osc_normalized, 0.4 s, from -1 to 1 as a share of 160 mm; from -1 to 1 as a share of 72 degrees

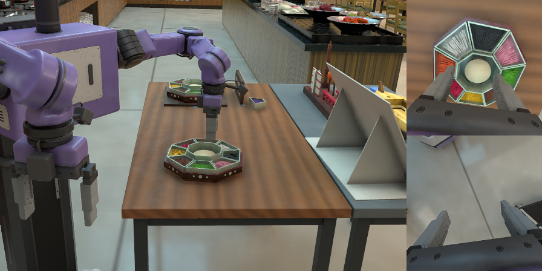R 550 -350 1028, 0 0 -100, 87 49 0, 94. L 347 330 909, 0 1 -100, 54 -84 -1, 72. Base. Camera 1093 -700 1413, -56 74 -38, 79 61 3

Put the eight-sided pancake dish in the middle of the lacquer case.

[0.000, 0.000, 0.000, 0.000, 0.000, 0.000, -1.00, -0.195, 0.504, 0.113, -0.003, -0.002, 0.000, -1.00, 0.000, 0.000, 0.000]
